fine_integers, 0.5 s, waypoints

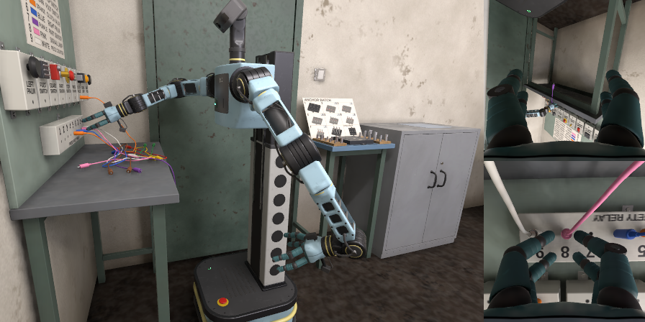R 627 -271 961, 92 -1 -39, 1 100 1, 25, tips 19 -21 131, 19 21 131, -19 21 131, -19 -20 131. L 3 365 605, 64 -67 -39, 68 72 -12, 112, tips 19 66 131, 19 -66 131, -19 -66 131, -19 66 131. Base. Camera 420 1070 1101, -34 -91 -24, -94 34 2
62720,-27099,96082,157,19668,1,2549,1877,-2072,13087,1857,2097,13110,-1857,2060,13103,-1857,-2026,13061,275,36504,60481,6665,19096,-6088,11170,1857,6604,13107,1857,-6609,13104,-1857,-6609,13104,-1857,6606,13105,0,0,0

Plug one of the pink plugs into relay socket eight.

55843,-27038,100456,206,23240,-50,2538,1876,-2041,13139,1857,2075,13144,-1857,2063,13090,-1857,-2042,13058,251,36511,60477,6665,19089,-6088,11170,1857,6611,13104,1857,-6607,13105,-1857,-6607,13105,-1857,6615,13101,6,0,0
